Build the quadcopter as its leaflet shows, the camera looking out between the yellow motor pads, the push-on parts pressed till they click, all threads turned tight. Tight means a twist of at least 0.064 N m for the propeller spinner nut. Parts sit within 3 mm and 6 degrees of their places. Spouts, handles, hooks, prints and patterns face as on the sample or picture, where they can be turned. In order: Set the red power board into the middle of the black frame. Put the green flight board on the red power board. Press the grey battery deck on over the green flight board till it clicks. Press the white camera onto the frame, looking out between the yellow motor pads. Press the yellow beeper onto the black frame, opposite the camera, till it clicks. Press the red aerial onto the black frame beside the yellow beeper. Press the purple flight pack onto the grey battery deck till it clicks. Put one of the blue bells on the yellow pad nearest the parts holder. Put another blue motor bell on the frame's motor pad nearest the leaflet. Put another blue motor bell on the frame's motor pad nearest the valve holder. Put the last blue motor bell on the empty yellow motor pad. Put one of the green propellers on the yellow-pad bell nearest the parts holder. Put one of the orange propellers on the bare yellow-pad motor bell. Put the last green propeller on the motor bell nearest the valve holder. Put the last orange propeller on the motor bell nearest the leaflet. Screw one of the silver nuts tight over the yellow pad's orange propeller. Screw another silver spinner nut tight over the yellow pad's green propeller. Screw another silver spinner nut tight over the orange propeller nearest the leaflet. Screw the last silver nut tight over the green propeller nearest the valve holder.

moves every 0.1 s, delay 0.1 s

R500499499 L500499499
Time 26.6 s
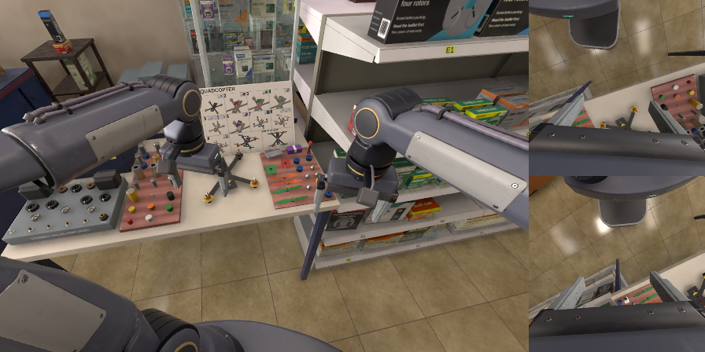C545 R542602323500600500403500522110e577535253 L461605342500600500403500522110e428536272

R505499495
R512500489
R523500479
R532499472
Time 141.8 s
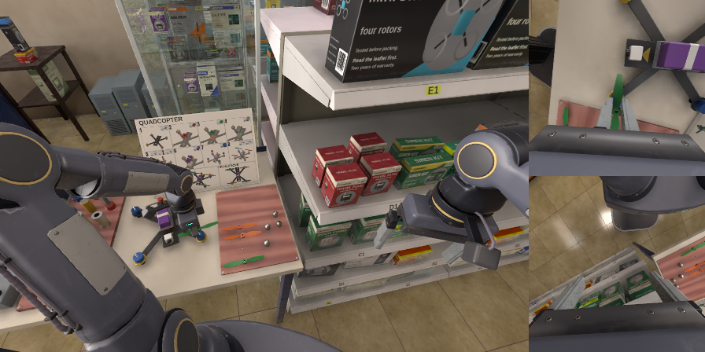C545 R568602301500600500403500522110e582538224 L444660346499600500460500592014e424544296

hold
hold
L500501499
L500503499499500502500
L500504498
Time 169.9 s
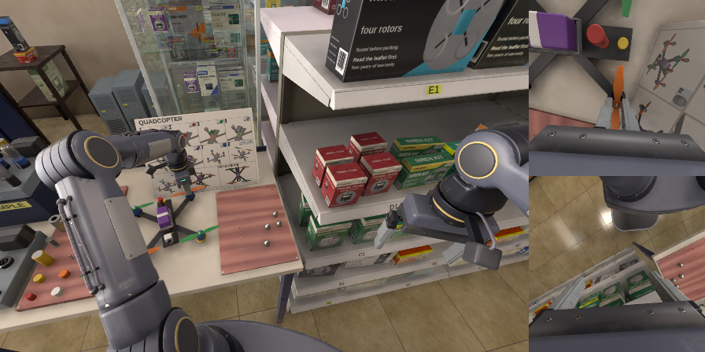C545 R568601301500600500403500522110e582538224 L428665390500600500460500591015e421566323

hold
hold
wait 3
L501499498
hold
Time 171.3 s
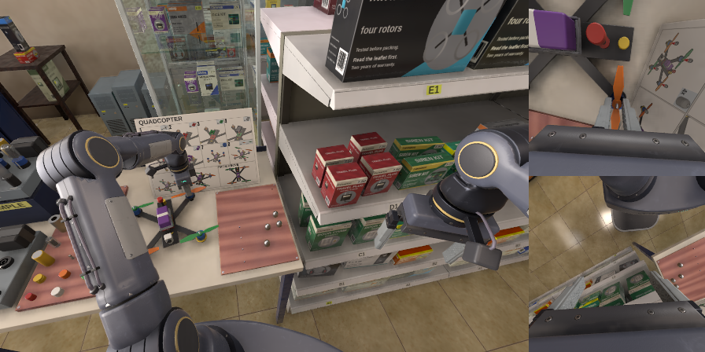C545 R568601301500600500403500522110e582538224 L428665390500600500460500591025e421566323

hold
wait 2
L503490498
L507481497500500500506
L517478492
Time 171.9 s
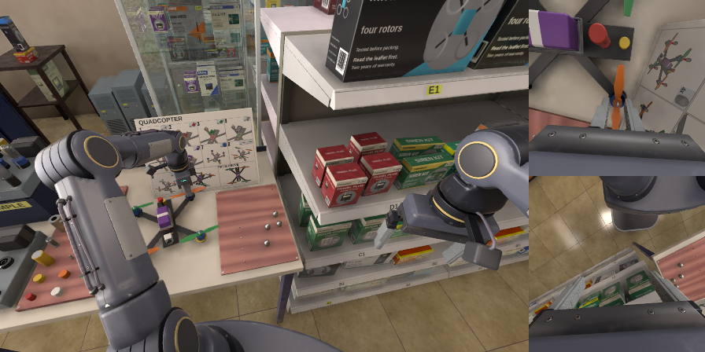C545 R568601301500600500403500522110e582538224 L430661390500600500460500591025e422564322

L529482486500501500500
L543488480
L552493477500501500500
L558497474e515488495
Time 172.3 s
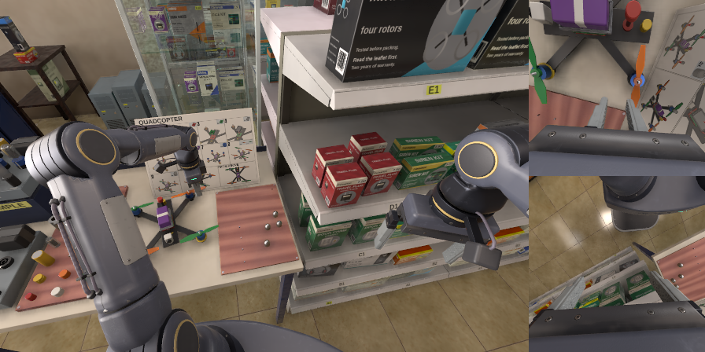C545 R568601301500600500403500522110e582538224 L445657383500600500461500592031e427557318

L558501473500501500500e516491498
L556503474
L559503474500501500500
L558503474500501500500
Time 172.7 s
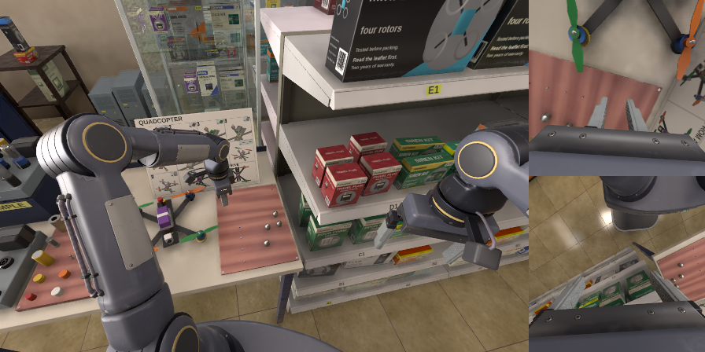C545 R568601301500600500403500522110e582538224 L473658371499600500462499593031e435554318

L557505473500501499500
L554507475500501499500
L550508477
L539510482500501500500
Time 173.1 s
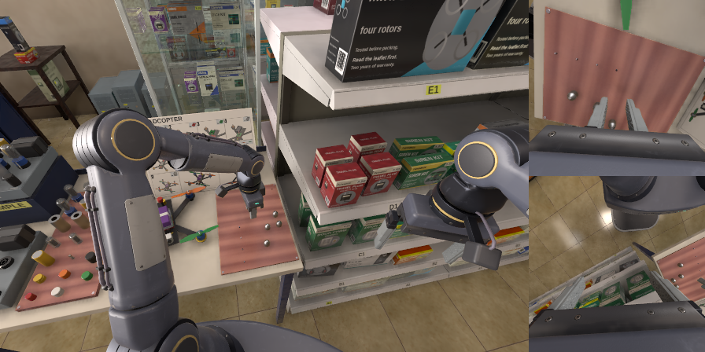C545 R568601301500600500403500522110e582538224 L493661362500600500463499593031e447554320

L529512486
L517512492500501499500
L508509496
L502505498500501500500
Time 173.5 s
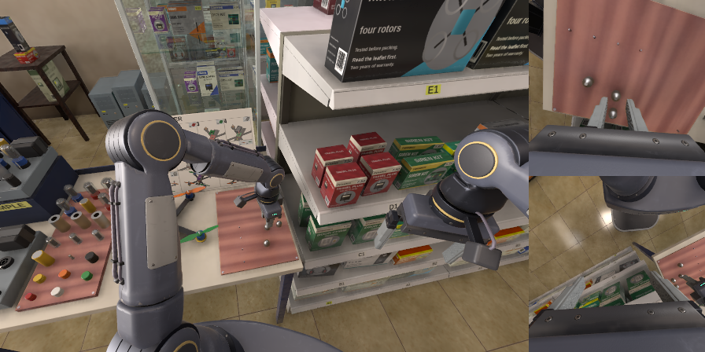C545 R568601301500600500403500522110e582538224 L502666358500600500464500593031e453556323

L500501499
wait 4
L498500499
hold
L499499500
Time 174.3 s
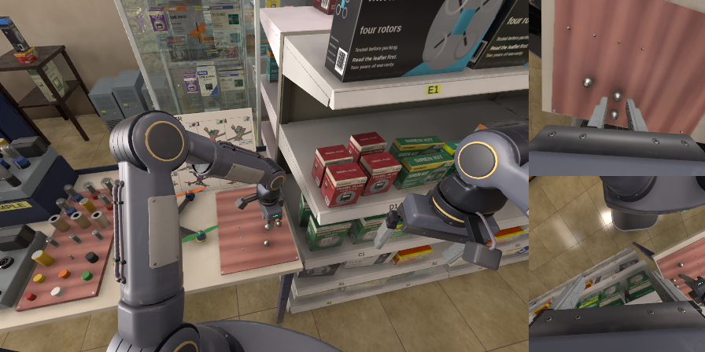C545 R568601301500600500403500522110e582538224 L501666358500600500465500594031e454556323

hold
hold
L500507499
L500514499
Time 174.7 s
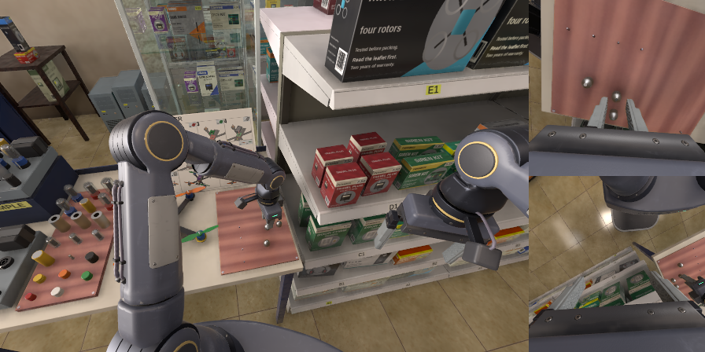C545 R568601301500600500403500522110e582538224 L502666358500600500465500594031e454556324

L499515499
L499512499
L500509499
L500507499
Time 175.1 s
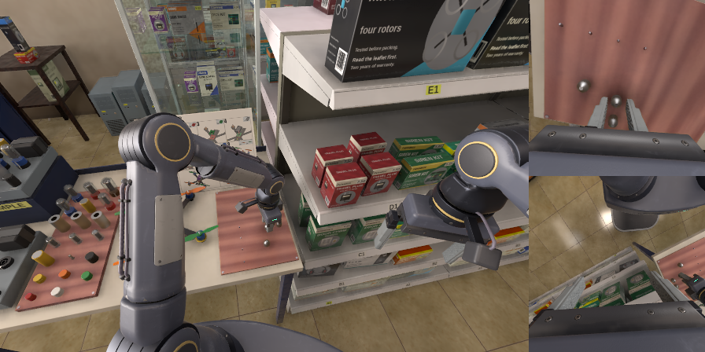C545 R568601301500600500403500522110e582538224 L501672358500600500465500594031e456559326

hold
hold
hold
L499499499500500500469
hold
